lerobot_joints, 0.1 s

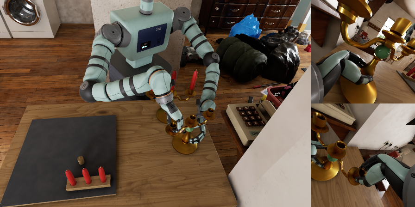R joints 57 54 -28 104 84 -107 76, 566 -239 185, 0 1 -100, 100 3 0, 21, tips 12 23 104, 18 57 105, 3 56 105. L joints 69 18 -79 56 31 12 114, 585 -138 53, -14 -95 -26, -99 15 1, 31, tips 13 -15 105, 18 -58 105, 4 -60 105. Torso joints 257. Base. Camera 884 -623 790, -53 47 -71, 61 79 7
{"right_j1.pos": 56.6, "right_j2.pos": 54.0, "right_j3.pos": -27.7, "right_j4.pos": 103.9, "right_j5.pos": 84.1, "right_j6.pos": -107.4, "right_j7.pos": 75.8, "right_grip.pos": 26, "right_thumb_x.pos": 12.0, "right_thumb_y.pos": 22.9, "right_thumb_z.pos": 104.3, "right_index_x.pos": 17.9, "right_index_y.pos": 56.9, "right_index_z.pos": 105.2, "right_middle_x.pos": 3.1, "right_middle_y.pos": 55.5, "right_middle_z.pos": 105.4, "left_j1.pos": 69.2, "left_j2.pos": 18.3, "left_j3.pos": -79.0, "left_j4.pos": 56.4, "left_j5.pos": 30.7, "left_j6.pos": 12.3, "left_j7.pos": 114.3, "left_grip.pos": 38, "left_thumb_x.pos": 12.9, "left_thumb_y.pos": -15.3, "left_thumb_z.pos": 104.5, "left_index_x.pos": 17.7, "left_index_y.pos": -58.1, "left_index_z.pos": 105.3, "left_middle_x.pos": 3.6, "left_middle_y.pos": -59.6, "left_middle_z.pos": 105.3, "t1.pos": 257.4, "forward.pos": 0.0, "left.pos": 0.0, "turn_left.pos": 0.0}

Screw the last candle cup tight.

{"right_j1.pos": 58.8, "right_j2.pos": 53.8, "right_j3.pos": -30.7, "right_j4.pos": 104.3, "right_j5.pos": 83.4, "right_j6.pos": -112.5, "right_j7.pos": 87.9, "right_grip.pos": 8, "right_thumb_x.pos": 15.9, "right_thumb_y.pos": 46.9, "right_thumb_z.pos": 96.3, "right_index_x.pos": 16.9, "right_index_y.pos": 40.9, "right_index_z.pos": 100.2, "right_middle_x.pos": 4.1, "right_middle_y.pos": 46.5, "right_middle_z.pos": 102.4, "left_j1.pos": 69.1, "left_j2.pos": 18.1, "left_j3.pos": -79.0, "left_j4.pos": 56.1, "left_j5.pos": 30.6, "left_j6.pos": 12.5, "left_j7.pos": 114.1, "left_grip.pos": 20, "left_thumb_x.pos": 10.6, "left_thumb_y.pos": -34.4, "left_thumb_z.pos": 100.4, "left_index_x.pos": 17.0, "left_index_y.pos": -46.0, "left_index_z.pos": 101.8, "left_middle_x.pos": 3.3, "left_middle_y.pos": -52.0, "left_middle_z.pos": 103.5, "t1.pos": 257.3, "forward.pos": 0.0, "left.pos": 0.0, "turn_left.pos": 0.0}
